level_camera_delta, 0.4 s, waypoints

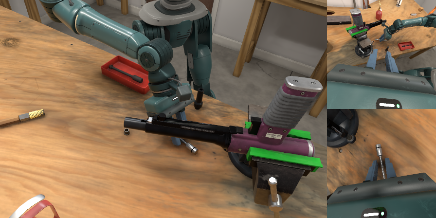R 71 498 409, 34 87 -37, -73 0 -68, 22. L 351 194 580, -71 54 -45, -54 1 84, 24. Base. Camera 514, 4 70 71, 100 -6 0

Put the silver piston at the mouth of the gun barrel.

R500503500500500500478
